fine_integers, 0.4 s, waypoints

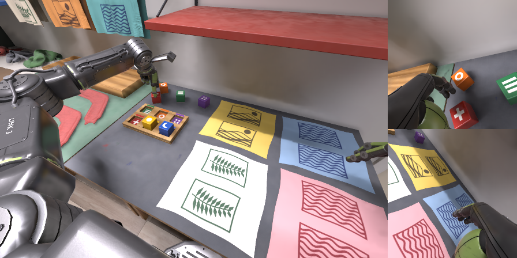R 382 -241 130, -1 0 -100, 91 42 -1, 96, tips 15 -12 123, 21 106 124, 4 106 125, -13 107 122, -28 104 102. L 580 454 63, 0 0 -100, -83 -56 0, 67, tips 15 -6 124, 24 -88 126, 6 -88 125, -10 -40 66, -22 -39 59. Base. Head 25 45. Camera 95 35 429, 64 30 -71, 42 -91 0
38230,-24073,12985,-16847,-26446,49,9600,1495,-1205,12306,2111,10566,12423,395,10633,12532,-1255,10669,12162,-2815,10436,10223,57997,45369,6280,27779,-14666,56,6726,1477,-573,12440,2380,-8796,12558,621,-8802,12530,-999,-4036,6606,-2163,-3893,5925,0,0,0,4366,7862

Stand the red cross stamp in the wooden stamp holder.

38229,-24068,12985,-16847,-26448,58,9600,1492,-1200,12307,2113,10562,12425,393,10631,12533,-1256,10666,12164,-2816,10434,10224,57671,45579,2965,27832,-14714,133,6780,1480,-549,12437,2377,-8871,12556,618,-8878,12532,-1002,-4041,6610,-2118,-3938,5896,-17,-18,1,4366,7866
